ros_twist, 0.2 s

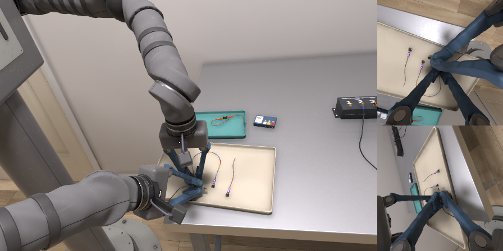R 552 -156 24, 48 59 -65, -20 -65 -74, 1. L 544 -122 17, 0 0 -100, -100 0 0, 3. Camera 663 -581 548, -18 77 -61, 98 10 -15

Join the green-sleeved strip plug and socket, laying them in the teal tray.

right_twist: {linear: {x: -0.001, y: -0.007, z: 0.010}, angular: {x: 0.00, y: 0.00, z: 0.00}}
right_gripper: {position: 0.000}
left_twist: {linear: {x: 0.000, y: 0.000, z: 0.000}, angular: {x: 0.00, y: 0.00, z: 0.00}}
left_gripper: {position: 0.000}
